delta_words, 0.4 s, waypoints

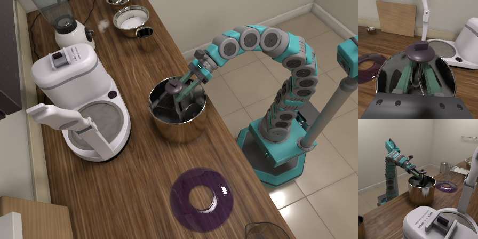R -92 703 525, -76 42 -49, -54 0 84, 29. Camera 1798, -10 85 52, 99 11 0

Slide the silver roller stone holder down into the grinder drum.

R right 1 down 25 away 1 tipaway 6 tipright 10 close 29
